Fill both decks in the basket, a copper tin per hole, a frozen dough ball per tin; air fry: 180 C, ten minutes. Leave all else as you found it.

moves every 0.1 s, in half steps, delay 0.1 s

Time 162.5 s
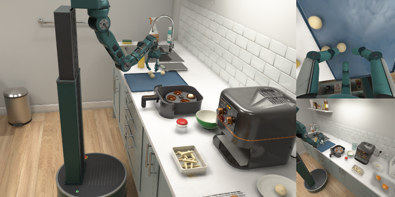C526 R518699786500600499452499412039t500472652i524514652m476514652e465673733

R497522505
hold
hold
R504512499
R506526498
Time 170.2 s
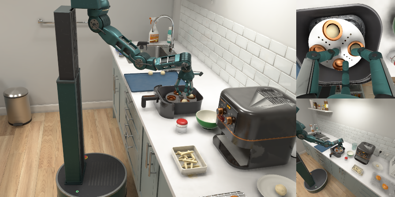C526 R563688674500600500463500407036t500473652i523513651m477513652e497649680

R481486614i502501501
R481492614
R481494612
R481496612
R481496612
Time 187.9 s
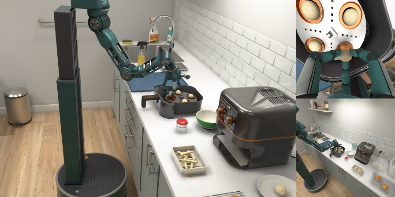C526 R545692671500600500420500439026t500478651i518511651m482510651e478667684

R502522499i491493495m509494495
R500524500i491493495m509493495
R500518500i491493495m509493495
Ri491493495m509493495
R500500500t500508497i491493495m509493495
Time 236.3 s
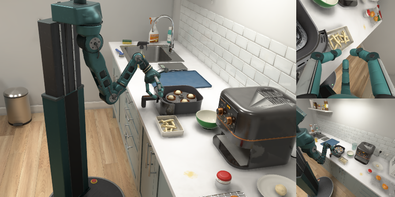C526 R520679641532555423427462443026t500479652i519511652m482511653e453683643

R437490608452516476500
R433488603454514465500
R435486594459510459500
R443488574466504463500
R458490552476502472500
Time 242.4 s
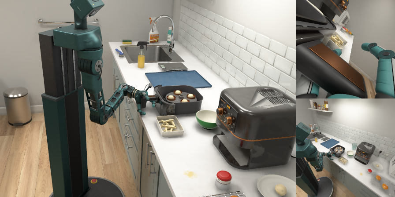C526 R512702645543500410411483457070t500479652i547527653m453527653e440717634

Ri490494500m496502499
Ri489494502m496503499
Ri487492500m495503499
Ri482490496m495503500
Ri482490495
Ri483490494
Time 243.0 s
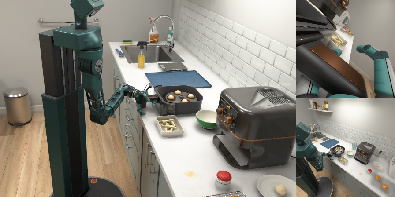C526 R512702645544500410411483457058t500479652i529517652m450529652e440717634

Ri484491492m499501500
Ri484491491m501500500
Ri485491490m503499499
Ri486492489m504498499
Ri487492488m504498499
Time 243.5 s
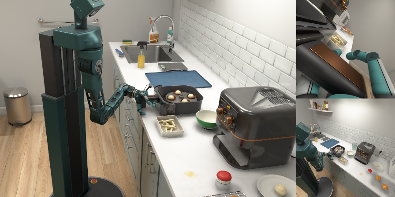C526 R512702645543501410411483457041t500479652i507504641m451528653e440717634

hold
hold
R501494497502500493500
R501486497502500489500
R502476499504500486500i490494486m495503501
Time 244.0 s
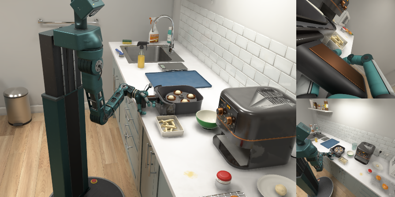C526 R512702644544500410411485457036t500479652i494497629m455526652e439718633

R500470500506500485500
R498466501508500487500i491495485m493504501
R497464499508500487500i492495485m495503501
R497460499509500484500i493496485m497502500
R497456499i493496485m501500500
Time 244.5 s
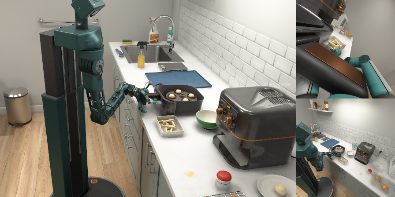C526 R513696644544497410411488457048t500477653i487493616m448530653e440717635

R495446497514500480500i494496485m505497499
R495450497i494497485m507496498
R495464497
hold
hold
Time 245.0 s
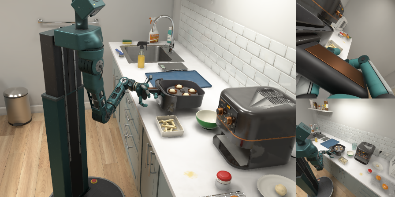C526 R513688645544497410411487456045t500475653i487492606m454526651e442717637

hold
R492476494514504478500
R489460491513510477500
R485444486518514471500
R487436481518518473500
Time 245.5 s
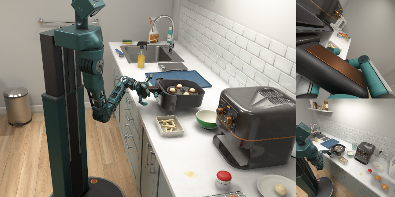C526 R512684644541496409409488460045t500475653i487492605m455526651e443716640

R498434469514524474500
R506442456511528477500
R508456436509530478500
R503472421509528478500
R485490412508526480500
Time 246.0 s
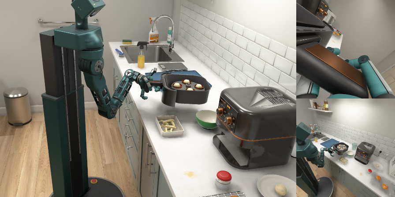C526 R513673635523496403403491478045t500475653i487492605m455526651e450713645

R467500414507526483500
R452508421506526481500
R448512427506526479500
R445512432505528477500
R449508435504528475500
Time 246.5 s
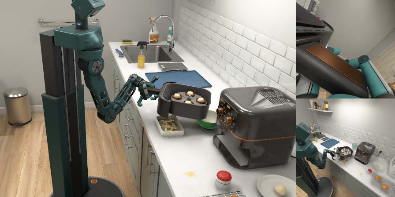C526 R504676611497496400401487504045t500475653i487492605m455526651e448716634

R453502429504526475500
R462500424502522476500
R470496417500516475500
R477494413500506475500
R483494411500496475500
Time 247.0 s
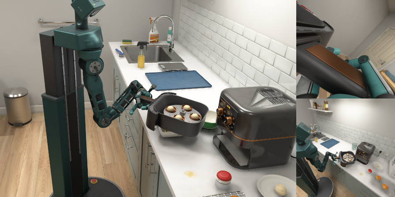C526 R494679591477496403404487523045t500475653i487492605m455526651e442718625

R489496411500488475500
R493494411500484475500
R496496413497480473500
R500498420497478473500
R503498427500478475500
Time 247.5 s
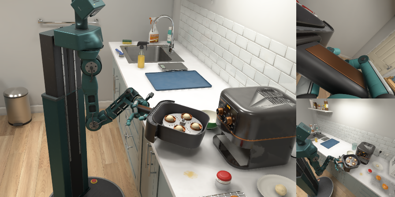C526 R493681566487497401402487513045t500475653i487492605m455526651e428719620

R504496437500478475500
R503494446500480475500
R505492452501482472500
R504492456501484472500
R506492460502486474500
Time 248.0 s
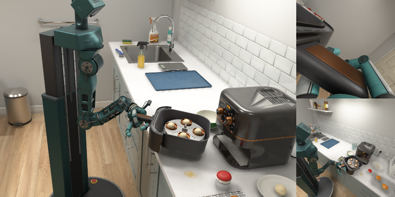C526 R496684550503497400401486497045t500475653i487492605m455526651e422718624

R505492465504486473500
R506490466504488473500
R504488469504488473500
R505490471504488473500
R505490471506490473500
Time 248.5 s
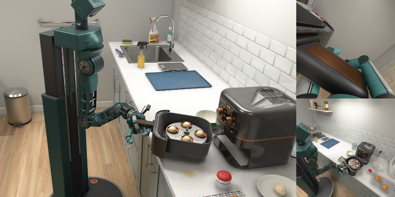C526 R498686542512497401402486488045t500475653i487492605m455526651e423718625

R505490471506490473500
R504490469506490475500
R504492469506490475500
R507494470506490475500
R509496470506488475500
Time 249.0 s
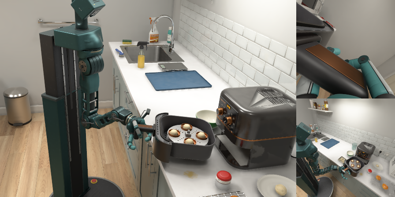C526 R501687533522497402403487479045t500475653i487492605m455526651e427719625

R511498469506488475500
R514504468509488476500
R518506465509486476500
R519506464511486475500
R519506464511486475500
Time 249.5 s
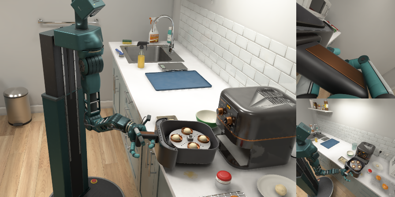C526 R506692523534496406407487467045t500475653i487492605m455526651e433719619

R517504469511486475500
R514504472511488477500
R512498479511490477500
R508496487
R503492495513496477500
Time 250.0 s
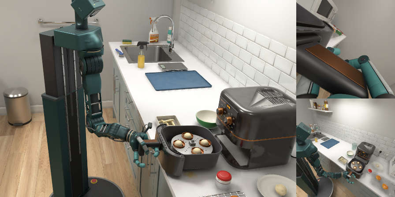C526 R511696515543495410410487458045t500475653i487492605m455526651e437718612

R498490501516498473500
hold
hold
R495486504515500476500
R497486503516500473500
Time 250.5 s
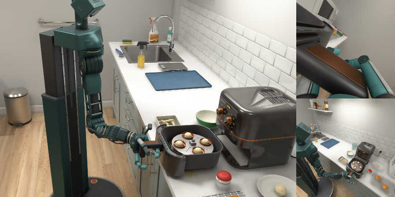C526 R512696515544496410411490456045t500475653i487492605m455526651e437718612

R497486503518500473500
R499486504518500473500
R500486506516500473500
R500484506516500473500
R500486506517500475500
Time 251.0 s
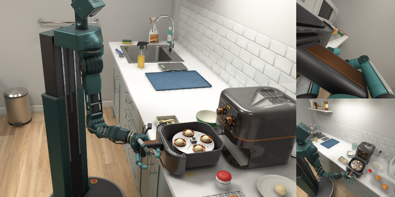C526 R513696515544497410410496456045t500475653i487492605m455526651e437718612

R499484504515500476500
R499486504515500476500
R497486503
hold
hold
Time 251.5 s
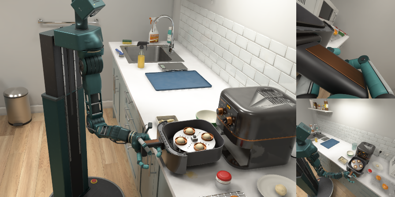C526 R514696516545497411411499455045t500476653i486492605m455526651e437718612

hold
hold
R493482504
R491480505
R491478505
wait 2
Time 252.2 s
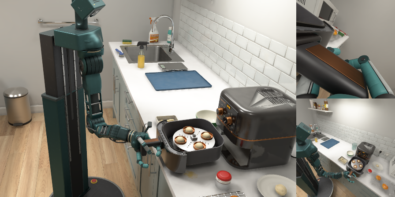C526 R513695516545497411411499455045t500476653i487492605m455526651e437718613

hold
R496488501512500479500
R498490501510500480500
R498490501509500482500
R498490501509500484500
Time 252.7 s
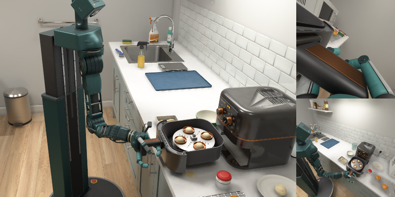C526 R513695516545496411411497455045t500476653i487492605m455526651e437718612

R498490501
R496490501511500482500
hold
hold
hold
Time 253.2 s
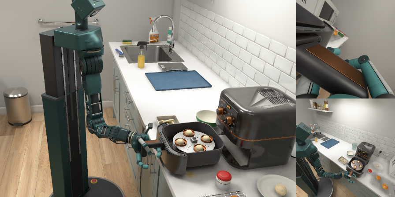C526 R513696516545496411411494455045t500476653i487492605m455526651e437718612

R506488504
R515490508514502478500
R522492509
R525490511
R525488511
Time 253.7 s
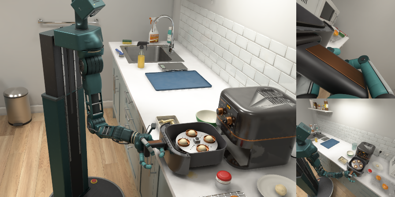C526 R519697517545496411411494455045t500476653i487492605m455526651e439718611

R525486511
R527486510
R529486511
R534484512514500478500
R535486511
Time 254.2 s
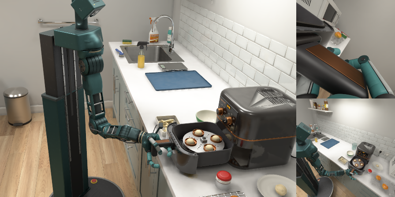C526 R528697519545496411411494455045t500476653i486492605m455526651e442717610

R535486511
R529484511
R515484508
hold
hold
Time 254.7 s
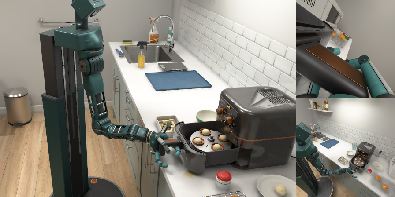C526 R535698521545496411411494455045t500476653i487492605m455526651e446717608

hold
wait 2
R494482502
hold
R492480501
hold
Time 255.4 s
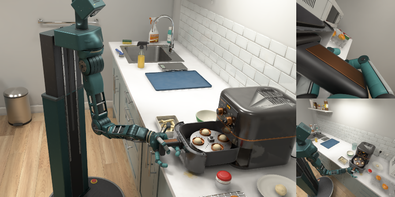C526 R535697521545496411411494455045t500476653i486492605m455526651e446717608

hold
hold
R508486506
R524486509
R538486513
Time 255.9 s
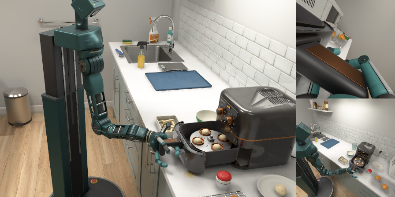C526 R536697521545496411411494455045t500476653i486492605m455526651e447716607

R543486515512502479500
R548484518
R550484517
R554484516
R554482516
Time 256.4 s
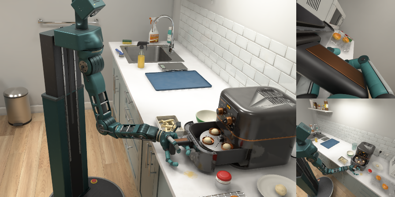C526 R550698525545496411411494456045t500476653i486492605m455526651e456714605

R554482518513500481500
R554482518
R554484518
R556484515
R556484515
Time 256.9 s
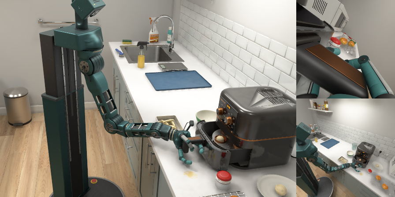C526 R564698528545496411411493456045t500476653i486492605m455526651e464711603

R556482515
R552482516
R547482514
R533482510
R521482506
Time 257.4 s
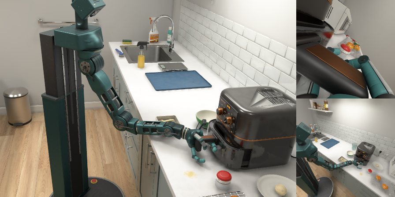C526 R580698533544496410410493456045t500476653i486492605m455526651e478703602

R513482502
R511484501
R508484499
R506482500
R506482498
